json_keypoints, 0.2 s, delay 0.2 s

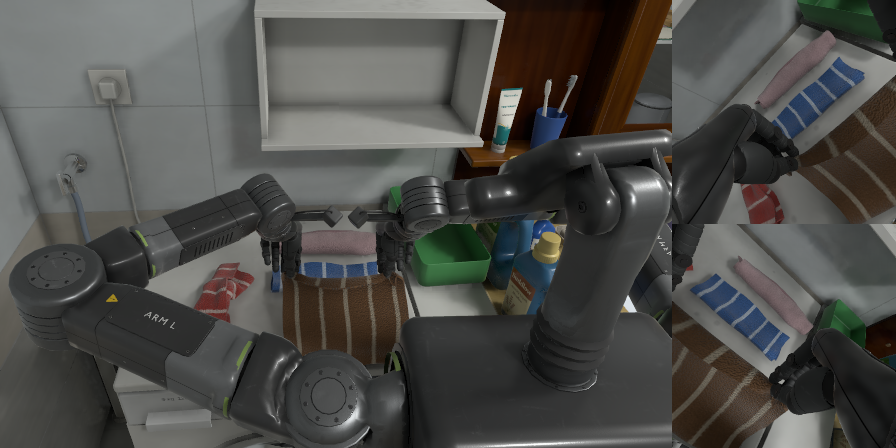R 434 89 161, -8 0 -100, 99 14 -8, 0, tips 16 38 124, 24 50 126, 3 49 126, -12 47 121, -28 49 110. L 436 274 160, -9 0 -100, -99 15 8, 0, tips 17 -41 126, 25 -53 126, 3 -49 126, -13 -47 121, -28 -49 109. Base. Camera -301 249 786, 81 -7 -58, -6 -100 3
{"right": {"points": [443.1, 89.0, 280.3, 424.1, 87.6, 161.4, 443.8, 90.3, 159.9], "thumb": [16.2, 38.4, 124.5], "index": [24.1, 50.1, 125.6], "middle": [3.1, 48.9, 125.8], "ring": [-12.2, 46.9, 121.3], "little": [-27.9, 49.4, 109.7]}, "left": {"points": [446.1, 274.5, 279.5, 426.0, 275.6, 160.7, 445.7, 272.7, 159.1], "thumb": [17.2, -40.5, 125.6], "index": [24.8, -52.6, 126.3], "middle": [3.3, -49.2, 126.1], "ring": [-12.6, -46.7, 121.4], "little": [-27.9, -49.0, 109.1]}, "base": [0.0, 0.0, 0.000]}

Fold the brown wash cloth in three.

{"right": {"points": [470.9, 88.5, 254.4, 456.5, 87.8, 134.9, 476.3, 90.5, 134.1], "thumb": [18.2, 64.1, 113.4], "index": [19.7, 35.1, 118.9], "middle": [4.5, 41.2, 121.5], "ring": [-12.2, 46.8, 121.3], "little": [-27.8, 49.4, 109.7]}, "left": {"points": [474.3, 273.7, 253.6, 458.4, 274.7, 134.2, 478.1, 271.8, 133.3], "thumb": [17.6, -68.3, 113.2], "index": [20.2, -38.3, 120.0], "middle": [4.8, -39.8, 121.2], "little": [-27.9, -49.6, 109.1]}, "base": [0.1, 0.0, 0.000]}
